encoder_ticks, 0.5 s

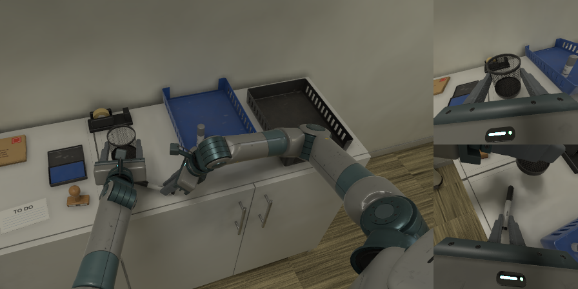R joints 46 53 -46 120 -131 83 41, 640 -296 20, 52 10 -85, 20 -98 0, 16. L joints 78 -2 -88 65 -136 20 36, 790 -307 123, 54 -77 -34, -82 -57 0, 79. Torso joints 615. Camera 284 247 959, 24 -62 -75, -90 -43 7
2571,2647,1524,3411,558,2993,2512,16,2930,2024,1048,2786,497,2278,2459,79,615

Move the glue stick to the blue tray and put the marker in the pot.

2616,2659,1551,3432,619,3047,2530,11,2929,2025,1049,2787,495,2278,2460,73,615
